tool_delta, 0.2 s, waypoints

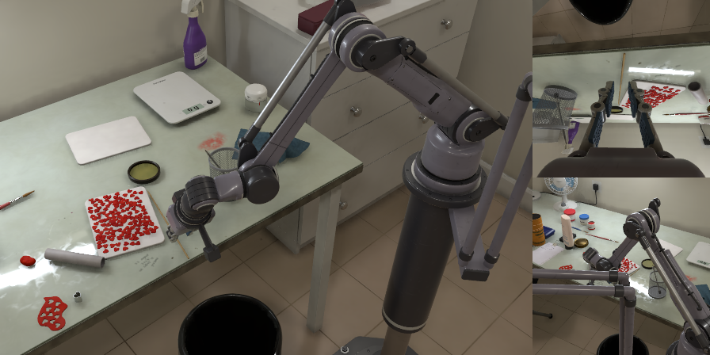R -160 866 820, -27 86 43, -84 1 -54, 24. Camera 917, 1 66 75, 100 -2 0

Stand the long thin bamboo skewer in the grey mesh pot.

R505502513502499505500
